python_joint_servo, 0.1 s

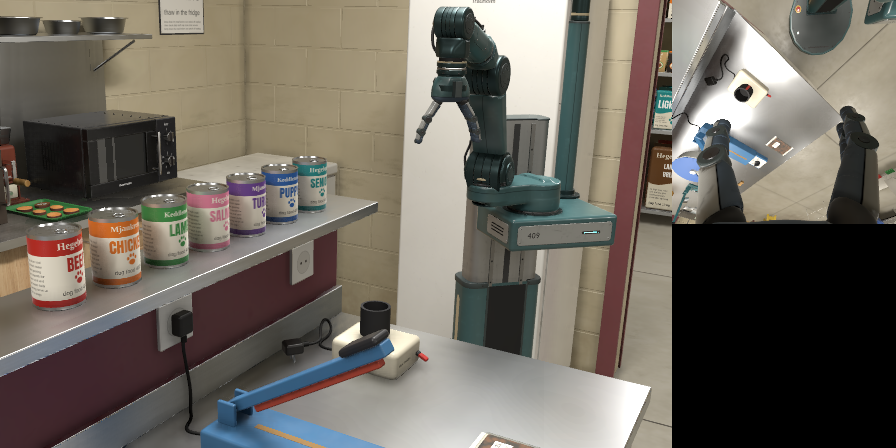R joints 78 -33 7 63 0 111 -136, 270 -324 1352, 0 0 -100, 0 100 0, 106, tips 0 -63 122, 10 62 123, -10 62 123. Torso joints 819. Camera 1733 -927 1594, -93 24 -27, 24 97 2
arm.servo_j([1.368, -0.572, 0.114, 1.092, 0.001, 1.936, -2.367])
arm.gripper.move(0.106)
arm.move_thumb(0.000, -0.063, 0.122)
arm.move_index(0.010, 0.062, 0.123)
arm.move_middle(-0.010, 0.062, 0.123)
torso.move(0.819)

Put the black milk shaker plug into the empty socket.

arm.servo_j([1.361, -0.562, 0.123, 1.058, 0.001, 1.961, -2.370])
torso.move(0.794)
